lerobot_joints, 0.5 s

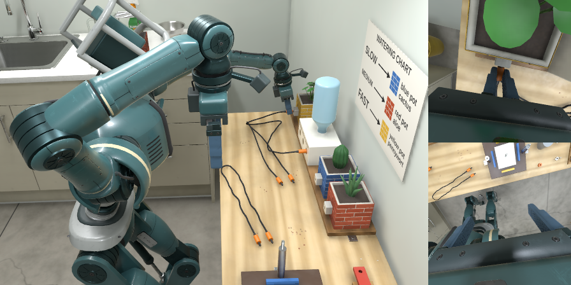R joints 6 140 29 98 -32 106 -151, 294 -294 1301, 0 0 -100, 0 -100 0, 110. L joints 88 57 -97 58 94 -70 0, 574 497 912, 22 0 -98, -1 -100 0, 12. Torso joints 388. Base. Camera 308 -950 1744, -2 83 -56, 100 0 -4
{"right_j1.pos": 6.0, "right_j2.pos": 140.4, "right_j3.pos": 28.6, "right_j4.pos": 98.4, "right_j5.pos": -31.8, "right_j6.pos": 106.1, "right_j7.pos": -151.4, "right_grip.pos": 100, "left_j1.pos": 88.2, "left_j2.pos": 57.4, "left_j3.pos": -97.4, "left_j4.pos": 57.8, "left_j5.pos": 94.1, "left_j6.pos": -69.5, "left_j7.pos": -0.1, "left_grip.pos": 11, "t1.pos": 387.9, "forward.pos": 0.0, "left.pos": 0.0, "turn_left.pos": 0.0}

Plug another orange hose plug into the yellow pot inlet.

{"right_j1.pos": 5.2, "right_j2.pos": 140.8, "right_j3.pos": 28.7, "right_j4.pos": 97.9, "right_j5.pos": -31.8, "right_j6.pos": 105.9, "right_j7.pos": -151.6, "right_grip.pos": 100, "left_j1.pos": 87.4, "left_j2.pos": 54.3, "left_j3.pos": -96.5, "left_j4.pos": 52.8, "left_j5.pos": 94.5, "left_j6.pos": -68.6, "left_j7.pos": -2.1, "left_grip.pos": 0, "t1.pos": 387.7, "forward.pos": -0.2, "left.pos": 0.0, "turn_left.pos": 0.0}
